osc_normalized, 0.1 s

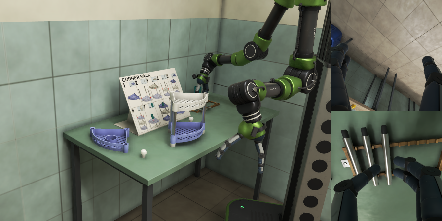R 474 -465 72, 1 1 -100, -50 -87 -1, 22, tips 0 -20 145, 12 20 146, -12 18 146. L 245 488 148, 22 24 -94, -97 -8 -25, 126, tips 0 75 145, 12 -74 147, -12 -74 147. Base. Camera 314 1475 660, 18 -92 -34, -98 -21 5

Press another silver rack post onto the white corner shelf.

[0.000, 0.000, -0.056, 0.000, 0.000, 0.000, 0.66, 0.000, -0.019, 0.004, 0.000, 0.004, 0.006, 0.000, 0.018, 0.004, 0.000, 0.000, 0.000, 0.000, 0.000, 0.000, -1.00, 0.000, 0.000, 0.000, 0.000, 0.000, 0.000, 0.000, 0.000, 0.000, 0.000, 0.000, 0.000]
